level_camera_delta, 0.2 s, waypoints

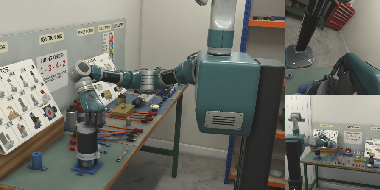R -153 479 1177, 1 100 1, 59 0 -81, 2, tips 17 32 106, 19 54 108, 6 43 74, -10 40 66, -21 39 59. Base. Camera 656, 1 28 96, 100 -4 0

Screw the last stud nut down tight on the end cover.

R498501501499511501498t501504499i501498498m500500497r500500498l500501498 B500500500
